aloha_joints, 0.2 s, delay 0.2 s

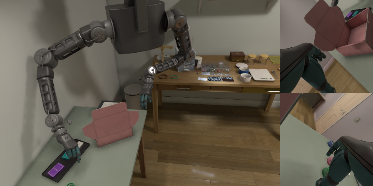R joints -9 75 -34 83 -3 15 50, 435 -526 100, 30 -9 -95, 80 56 20, 48, tips 15 4 125, 15 90 125, 6 44 74, -10 40 66. L joints -17 29 -69 124 -45 -54 36, 201 -38 144, 33 1 -94, -69 68 -24, 96, tips 15 12 123, 21 -106 124, 4 -106 125, -13 -107 122. Torso joints 604. Base. Camera 1186 -341 925, -80 22 -55, 31 95 -7
[-0.293, 0.498, -1.204, 2.161, -0.794, -0.948, 0.631, 1.00, 0.015, 0.012, 0.123, 0.021, -0.106, 0.124, 0.004, -0.106, 0.125, -0.013, -0.107, 0.122, -0.149, 1.315, -0.602, 1.445, -0.059, 0.257, 0.865, 0.50, 0.015, 0.004, 0.125, 0.015, 0.090, 0.125, 0.006, 0.044, 0.074, -0.010, 0.040, 0.066, 0.604, 0.000, 0.000, 0.000]

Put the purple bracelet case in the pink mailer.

[-0.277, 0.501, -1.214, 2.169, -0.764, -0.956, 0.588, 1.00, 0.015, 0.012, 0.123, 0.021, -0.106, 0.124, 0.004, -0.106, 0.125, -0.013, -0.107, 0.122, -0.111, 1.302, -0.630, 1.416, -0.085, 0.260, 0.873, 0.50, 0.015, 0.004, 0.125, 0.016, 0.090, 0.125, 0.006, 0.044, 0.074, -0.010, 0.040, 0.066, 0.604, 0.000, 0.000, 0.000]
